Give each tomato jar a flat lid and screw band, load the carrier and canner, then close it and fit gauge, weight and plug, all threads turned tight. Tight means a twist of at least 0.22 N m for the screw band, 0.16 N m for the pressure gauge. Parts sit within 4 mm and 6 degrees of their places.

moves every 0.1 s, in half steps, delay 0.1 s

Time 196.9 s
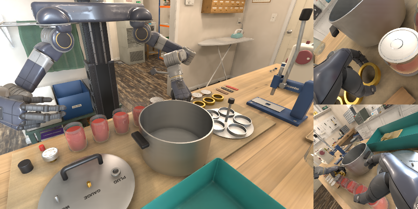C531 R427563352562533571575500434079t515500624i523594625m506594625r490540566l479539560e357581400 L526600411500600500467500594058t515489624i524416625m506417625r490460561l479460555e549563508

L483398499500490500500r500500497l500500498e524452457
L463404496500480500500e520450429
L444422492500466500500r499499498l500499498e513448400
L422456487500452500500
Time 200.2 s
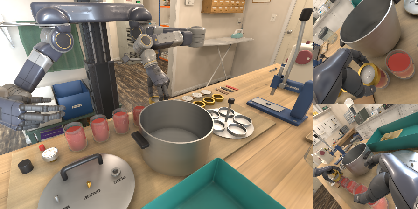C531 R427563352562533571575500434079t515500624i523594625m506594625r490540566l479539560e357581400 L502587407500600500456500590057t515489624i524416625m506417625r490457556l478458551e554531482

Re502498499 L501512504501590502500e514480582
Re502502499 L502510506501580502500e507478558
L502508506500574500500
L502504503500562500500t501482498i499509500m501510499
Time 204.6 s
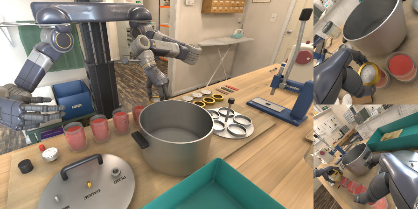C531 R427563352562533571575500434079t515500624i523594625m506594625r490540566l479539560e357581400 L502588407500600500447500585057t515489624i524417625m506418625r490460561l479460555e551552480

L500510507501602502500m500515497r500499497l500499498e523490600
L500508507501596502500
L500506507503590501500
L502502506501568502500t500485499i499509500m500508499
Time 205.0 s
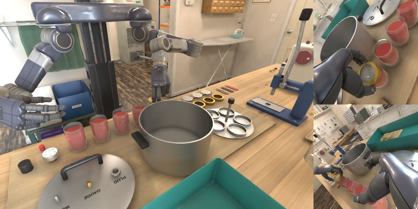C531 R427563352562533571575500434079t515500624i523594625m506594625r490540566l479539560e357581400 L502588407500600499517501598057t515489624i524416625m506417625r490459558l478459553e554549495

L502500506501532502500t501500500i500501500m500501500r500501501l500501501
L499500506501486502500t500501500i500499500m500499500e492524496
L499500506503442501500t500502500i500497500m500497500e485546481
L499500503500414500500t500503500i500496500m500496500
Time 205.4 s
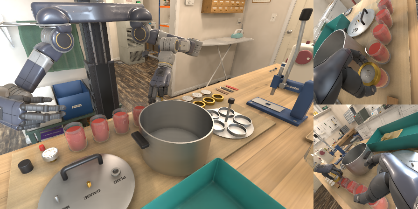C531 R427563352562534571575500434079t515500624i523594625m506594625r490540566l479539560e357581400 L502588408500600500527500596061t515491624i524415625m506416625r490460559l478460553e553555495

L500498500499400498500t500508500i500492500m500492500r500500502l501500502
L498498501499396498500t500496500i500504500m501503500r500500507l501501506
L497498499499392498500t500492500i500512500m500512500e468504384
L499496498499394498500t500488500i500512500m500512500r500499505
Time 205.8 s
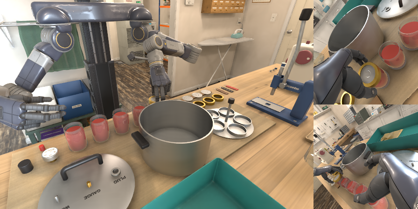C531 R427563352562534571575500434079t515500624i523594625m506594625r490540566l479539560e357581400 L502588408499600500455500589065t515493624i524413625m506413625r490461563l479461557e548557477

L500496500499430498500t500498500i500498500m500498500
L499496503499472498500t501486499i499501500m500500499r500499499l500499499
Lt502475497i499507499m500506498r500500497l501500497
R504498507 Lt502472495i499513499m500512497l501500497
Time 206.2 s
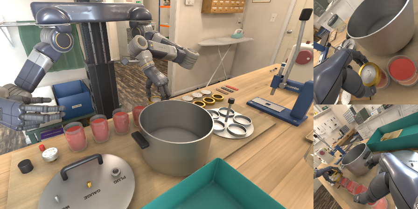C531 R427563352562533571575500434079t515500624i523594625m506594625r490540566l479539560e357581400 L502588407500600499422500563059t515489624i524415626m506416625r490459565l479461559e543559467

R523500521 Lt501475496i499515499m500513497r500500497l501500497
R547504538 L498498501500506500500t501472495i499519498m500517497r500500497e507488503
R568506555 L499504503501544502500r500500497l500500498e531478547
R583506567498500501500 L501510504503588501500t502471494r500500497l500500498e547480596
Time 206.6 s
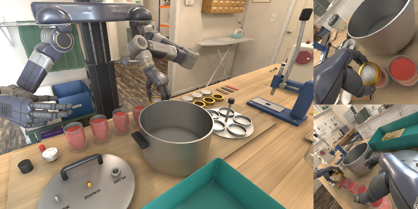C531 R434563357562533571575500434079t515500624i523594625m506594625r490540566l479539560e360586403 L502588407500600499426501567057t515488624i524416625m506417625r490460561l479461555e546556471

R587504569 L503510508503604501500i498517498m500515497l500499498e543488615
R585506566 L500512507501604502500r500499497l500499498e530492610
R578508559 L500510507501598502500
R573506555 L499508506504592502500
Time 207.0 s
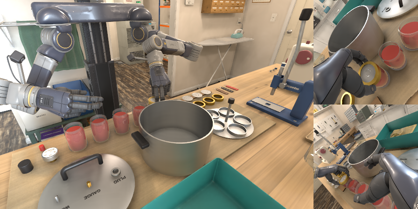C531 R453565372562534571575500434079t515500624i523594625m506594625r490540566l479539560e366592407 L502588407501600499492501600057t516488624i524415625m506417625r490459558l479460553e553553492

R571504556e521514510 L499502506504584502500t500472494r499499499l500499499
R577506562e522512507 L500480507501552502500
R584506569e528512503 L500454507501514502500
R589506573e535510498 L494422506498484501500t501470494r500499499l500499499
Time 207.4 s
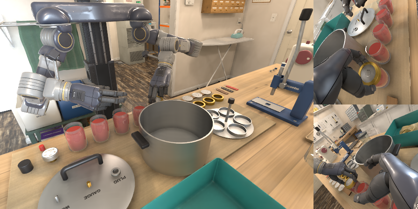C531 R470567384562534571575500434079t515500624i523594625m506594625r490540566l479539560e372595409 L502585408500600500538500592057t515489624i524416625m506417625r490458557l478459552e555549496

R587506569e536506493 L491402508500468500500
R578506563e534504489 L491402511500462500500
R568508555 L491414511500464500500
R551512548 L494434509500470500500
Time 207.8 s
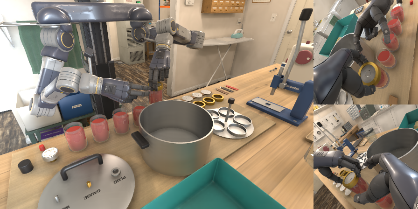C531 R489568398562534571576500435079t515500624i523594625m506594625r490540566l479539560e379596407 L501566410500600500516500599057t515489624i524416625m506418625r490458556l478458551e556535491

R537516540 L496452505500478500500
R530516538 L495474503
R528516539t500504500i500496500m500496500 L497490502
R524514532t500512500i500489500m500488500 L499498503500500500500
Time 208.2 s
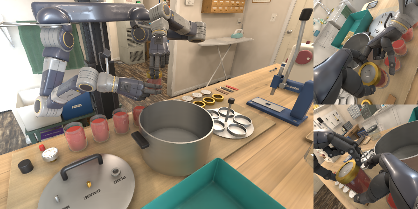C531 R497571407562534571576500434079t515500624i523594625m506594625r490540566l479539560e383598409 L500558411500600500503500600057t514489624i524416625m506417625r490458556l478458551e556530489

R518510524i500488500m500488500
R509506513t500511500i500489500m500488500 L498498501
Rt500501500i500501500m500500499
Rt501511500i500498500m500496499r500500498l500500498
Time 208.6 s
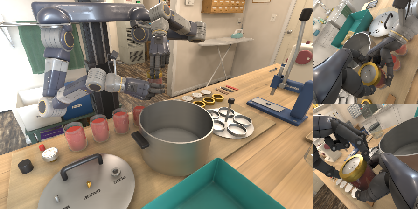C531 R501573411562534571575500434059t515509625i523581626m506583626r490540566l479539560e385599410 L500558411500600500503500600057t514489624i524417625m506418625r490458556l478458551e556530489

Rt501523497i499493499m500491498r500500497
Rt502527496i499488499m500486498r500500497l501500497
Rr500500497
Rt502529494i499485498m499481496r500500497l501501498
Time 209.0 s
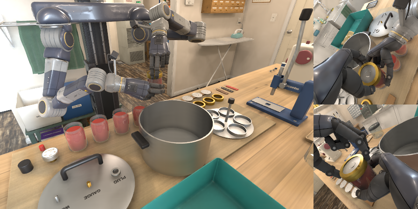C531 R501573411562534571575500434056t515512625i523582625m506584625r490540563l479539557e385599410 L500558411500600500503500600057t514489624i524417625m506418625r490458556l478458551e556530489

Rr500500497l500500498
Rr500500497l500500498 Lt504470494r500499500
hold
Rm500483497r500501497l500501498 L498496501500504500500
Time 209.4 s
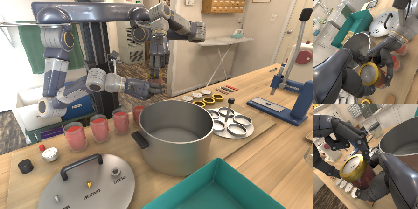C531 R501573411562534571575500434056t515511624i523581625m506583625r490540559l479540554e385599410 L500558411500600500504500600057t514489624i524417625m506418625r490457556l478458551e556530489

L498496501500536500500e502520511
L498496501500568500500
Rr499501499l500501498 L498496501499584503500
L498498501499586503500
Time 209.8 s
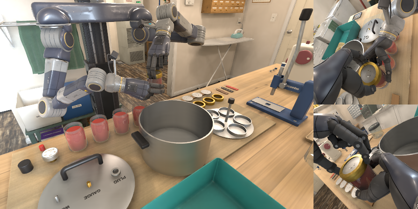C531 R501573411562534571575500434056t516511624i523580625m506583625r490541557l478541552e385599410 L501558410499600500544500590057t516489624i524416625m506418625r490457556l478458551e556538490

L497498502500586500500e491530465
Rr500501499 L497496502499588498500
L497496502500588500500
L497496502500586500500e482498437
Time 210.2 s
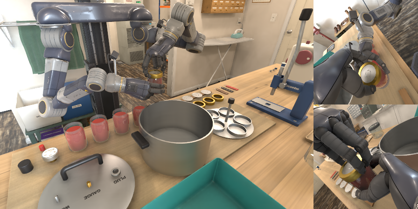C531 R501573411562534571575500434056t516511624i523580625m506582625r490542556l478541551e385599410 L501558410499600500590500544057t516489624i524416625m506418625r490457556l478458551e553543480

Re497494492 L497496502500586500500
L498496501500580500500e482464440
L498496501500550500500t501470494m500514497
L499496503499518498500e496482486
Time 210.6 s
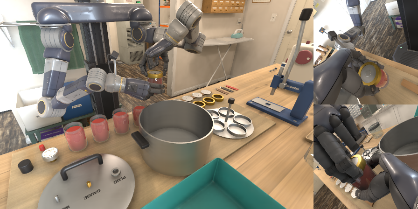C531 R501574411562534571575500434056t516511624i523580625m506582625r490542556l478541551e384599409 L500558410499600500600501492057t516489624i524416625m506418625r490457556l478458551e550539469

hold
hold
Rt500530494r500501499 L499498503502514499500e497484492
L498496501502530499500e493470483
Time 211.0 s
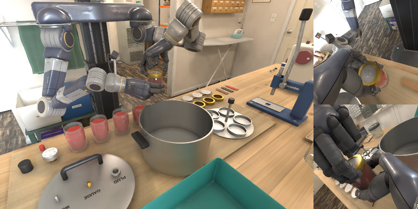C531 R501574411562535571575500434056t516511624i523580625m506582625r490542556l478541551e384598409 L500558410499600500599501487057t515489624i524416625m506418625r490457556l478458551e549536469

L498496501500536500500e492462477
L498496501500538500500e488462479
R497498502500500500500e501498497 L499494503501538497500e486462476
L499494503501536497500e484462477
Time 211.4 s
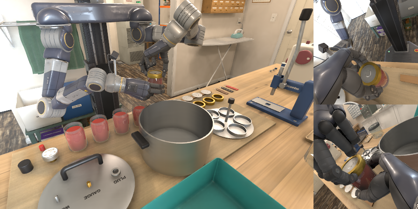C531 R501574411562534571575500434056t516511624i523581625m506583625r490543556l478541551e384599409 L500558410500600501591501459057t515489624i524416625m506418625r490457556l478458551e547529464

L499496503500536500500e483466475
L499498503500536500500e483470478
L498496501499536498500e481466479
L498496501501536497500e478454481
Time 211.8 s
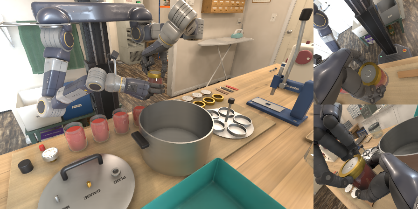C531 R501573411562535570575500434056t516511624i523581625m506583625r490543556l478541551e384598409 L500558410499600500577501436057t515489624i524416625m506418625r490457556l478458551e544522459

R498500504t498530494i500487498 L499496503502538499500e473440482
L499496503500536500500t499470494e471436486
L499496503499526498500e476452489
L501496502499518498500e480466492
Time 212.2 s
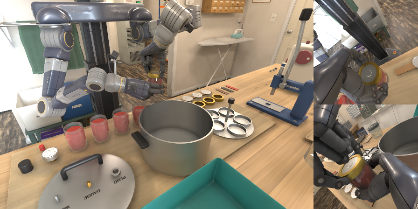C531 R501574411563535570574500433055t517511624i524581625m506582625r490543556l478541551e384598409 L500558410500600501560501420056t518489624i523416625m505419625r490457556l478458551e538510457

R499500503500500500500 L499496503500492500500t495470494m501513498e506518498
Le513530501
hold
hold
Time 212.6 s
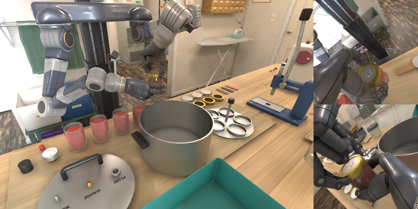C531 R501574411563535569574500433055t517511624i524581625m506582625r490543556l478541551e384598410 L500559410499600501563501422057t515489624i523416625m506418625r490457556l478458551e539512457

R497498502
L497496502500508500500e491488494
L499496503500516500500e483474489
L499496503500518500500e482474491
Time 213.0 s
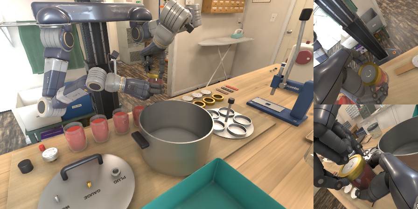C531 R501574411563535569574500433055t517511624i524581625m506582625r490543556l478541551e384598410 L500559410499600500559501419057t516489624i523416625m506418625r490457556l478458551e538509457

Rt496530494m500485497
hold
hold
Rt497523496i500490499m500488498 L499496503502496499500t495471494i500515498m501513497
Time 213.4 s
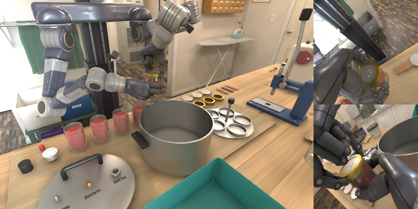C531 R501574411563535569574501432055t516511624i524581625m506582625r490543556l478541551e385599410 L500559410499600500556501417057t516489624i523416625m506418625r490457556l478458551e537507456

Rt499508500i500497500m500496500 L499496503502492499500t495474495i500514499m501512498
Rt500499500i500501500m500501500 Lt495476496i500513499m501511498
R497498502t500498500i500502500m500502500 L498496504500500500500t496477496m501511498
R487494492t500497500i500503500m500503500 Lt499478497i499512499
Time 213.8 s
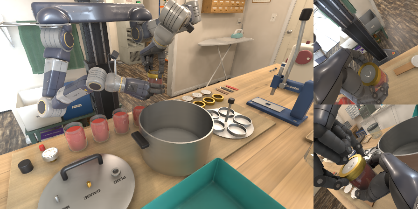C531 R501574411563535570574500433059t517509625i524582625m507584625r490543556l478541551e384598409 L500558410500600501560501420057t510489624i524417625m507417625r490457556l478458551e538507457

R479488480t500496500i500504500m500504500 Lt502479497i499511499m500511498
R472482473t499488499i500512500m500511500r500498504l500500503 Lt505479497
R467480469r500499503l500499503 L501496502t506479498i498510499
R466482467t499494500i500507500m500506500r500498507l501498506 L511486498500490500500
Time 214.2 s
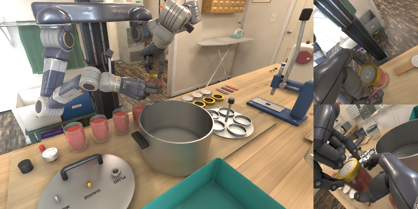C531 R496570405563535570574500433079t516499624i524593625m507593625r490541558l478541553e382597408 L500558410500600501559501419057t511489624i525417625m507417625r490457556l478458551e538507457

R470484469494496502500t499500500i500501500r500499504l500499504 L523482494500478500500m499510498e506492513
R476496478465486512500l500500503 L544512490499462498500e518504524
R482510488432476524500r500500502l500500502 L564550484499448498500e531528528
R488518493418470533500r500500502 L572570481498442501500e533538528
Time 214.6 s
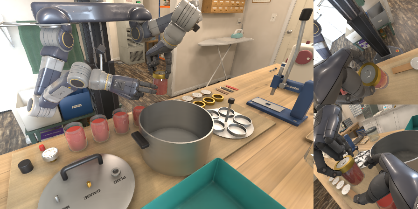C531 R489571399552558563581491442081t515499624i524595625m507595625r490540563l478540557e379590397 L509562407500600501579501439057t513489624i524417625m506418625r490457556l478458551e542509461

R491518497416468537500r500500502 L572572481497442499500e530536531
R489520498418468540500r500500502l501500501e530392405 L568568483499442498500t503479497e526536528
R488522501423468544500t500504500i500496500m500496500r500500502l501499501e543390421 L560564486499446498500e518538524
R488522501436472540500t500506501i499497501m500498500r500500501e552406444 L544558490499462498500e514534514
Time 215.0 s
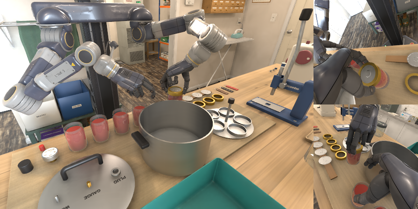C531 R486577397516596523595491471079t515500624i524594625m507594625r490540565l479539559e385567377 L525578403500600501598500478057t514490624i524417625m506418625r490457556l478458551e548517468

R491520501449480532500t500504500i500497500m500497500e548430463 L526550495497478499500e512528507
R493512500471490517500t500506500i500497500m500497500 L511534498497490499500e504520502
R496502501490496507500t500512500i500494500m500494500r500500497l500501498 L500518500e501514497
Rt500498500i499500500m500499500r500500501l500501500 L496510501e498508494
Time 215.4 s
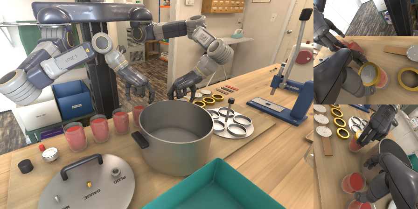C531 R485580396499600499598501481066t515508624i524589625m507589625r490540565l479539559e392557372 L529587402500600500599500488057t514489624i524417625m506418625r490457556l478458551e549522469

Rt500495500i500502500r500500501l500500501 L496508501500500500500t502484499i499508500m500507499
L497504502500498500500t501495500i500503500m500502500
L497498502t500501500i500499500m500499500
L498488501500498500500t500502500i500498500m500498500
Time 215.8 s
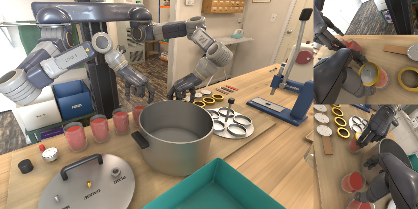C531 R484580396499600500598501482071t515504624i524590626m507590625r490540566l479539560e392557372 L528588402500600500599500489060t514491624i524416626m506417625r490457556l478458551e549523469

R498500501 L498478501t500502500i500496500m500496500
L498482504t500503500i500496500m500495500
L498492504t500503500r500502503l500502504
Li500499500r500501503l500501503
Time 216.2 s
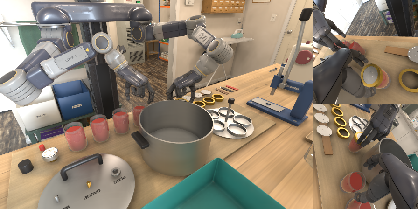C531 R484580396499600500598501481072t515504624i524590626m507590625r490540566l479539560e392557372 L528585402499600500599501490067t514494624i524412626m506412625r490457557l478459552e549521470

Lt501501500r500502507l501502506
R498502501 L498494501r500500504l501500503
R501514502501500497500 L499470506500494500500r500500504l500500503
R501528502 L498446516500482500500r500500502l500500502
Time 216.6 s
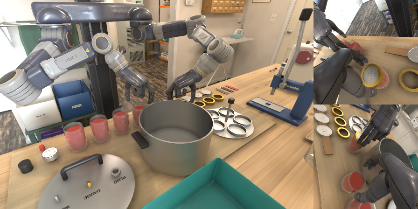C531 R485582395500600500598500481072t515504624i524590626m507590625r490540566l479539560e391558373 L528583402499600500600501491069t515495625i524412626m506412625r490459563l478460557e550520471

R499532503 L499458542501452497500r500500502
R499528503t500504500i500496500m500496500 L499486568501420497500e533484639
R501522504t500512500i500489500m500488500 L501504581500406500500r500501501l501500501e527514667
R499514503i500488500m500488500 L502512578498404501500r500501501e508516663
